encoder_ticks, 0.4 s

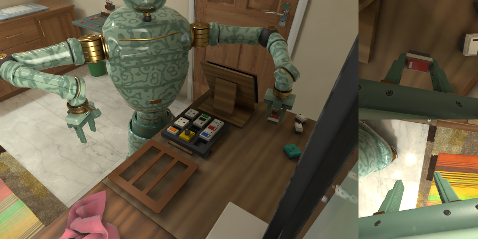R joints 114 78 -103 135 -124 103 148, 382 -318 111, 0 0 -100, 83 -56 0, 57. L joints 106 71 -99 96 -124 104 -54, 497 443 89, -4 5 -100, 73 68 0, 45. Torso joints 215. Base. Camera 1133 -191 740, -73 24 -64, 31 95 -1
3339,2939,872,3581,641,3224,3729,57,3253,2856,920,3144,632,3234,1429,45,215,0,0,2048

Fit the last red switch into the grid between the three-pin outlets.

3341,2941,873,3582,641,3225,3728,57,3328,2709,892,3234,607,3345,1364,35,214,0,0,2048
